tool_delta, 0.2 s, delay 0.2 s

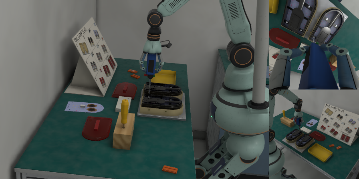R 121 668 1764, 0 100 -1, -10 -1 -100, 38, tips 0 -23 144, 26 13 145, -25 13 145. Base. Camera 871, 3 40 91, 100 -6 0

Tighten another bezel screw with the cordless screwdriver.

R500499509498499500485t500527484i461478472m540481471 B500500500
